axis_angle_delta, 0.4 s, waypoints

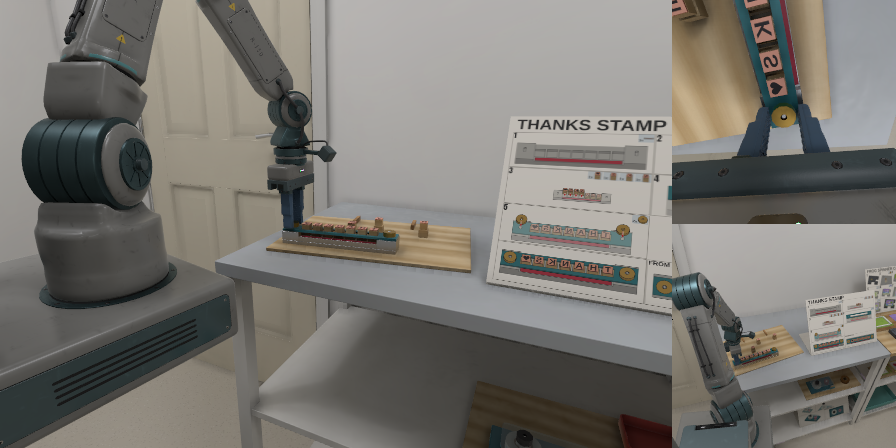R 434 15 54, 0 0 -100, -97 -23 0, 29. Base. Camera -148 -553 276, 76 59 -27, 61 -79 0

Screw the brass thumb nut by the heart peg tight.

position: 0.0 0.0 0.0; rotation: 0.00 0.00 1.00 49.1
base: 0.0 0.0 0.0
